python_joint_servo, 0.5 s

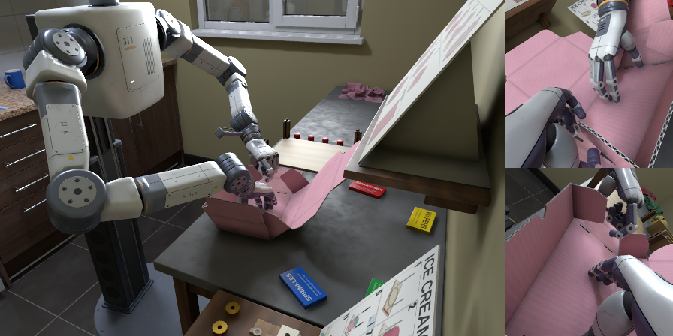R joints 38 41 -64 100 70 -50 -38, 461 -81 15, 9 2 -100, 14 99 3, 96, tips 14 -13 122, 21 102 125, 2 104 125, -12 103 122, -28 101 104. L joints 35 50 -78 114 5 -25 53, 446 67 35, 21 -31 -93, -69 62 -36, 28, tips 16 -17 107, 16 -77 108, 6 -44 74, -10 -41 66, -21 -39 60. Torso joints 753. Base. Camera 713 -860 602, -27 84 -47, 95 30 -2
right.servo_j([0.658, 0.711, -1.123, 1.753, 1.224, -0.873, -0.670])
right.gripper.move(0.096)
right.move_thumb(0.014, -0.013, 0.122)
right.move_index(0.021, 0.102, 0.125)
right.move_middle(0.002, 0.104, 0.125)
right.move_ring(-0.012, 0.103, 0.122)
right.move_little(-0.028, 0.101, 0.104)
left.servo_j([0.607, 0.881, -1.354, 1.991, 0.094, -0.431, 0.932])
left.gripper.move(0.028)
left.move_thumb(0.016, -0.017, 0.107)
left.move_index(0.016, -0.077, 0.108)
left.move_middle(0.006, -0.044, 0.074)
left.move_ring(-0.010, -0.041, 0.066)
left.move_little(-0.021, -0.039, 0.060)
torso.move(0.753)
base.move(0.000, 0.000, 0.000)

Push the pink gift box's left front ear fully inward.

right.servo_j([0.646, 0.694, -1.136, 1.711, 1.209, -0.869, -0.663])
right.gripper.move(0.085)
right.move_thumb(0.022, -0.005, 0.124)
right.move_index(0.020, 0.102, 0.125)
right.move_middle(0.000, 0.103, 0.127)
right.move_little(-0.027, 0.101, 0.104)
left.servo_j([0.528, 0.691, -1.258, 1.994, 0.109, -0.835, 1.066])
left.move_thumb(0.017, -0.017, 0.107)
left.move_index(0.016, -0.076, 0.108)
left.move_little(-0.020, -0.039, 0.060)
torso.move(0.752)
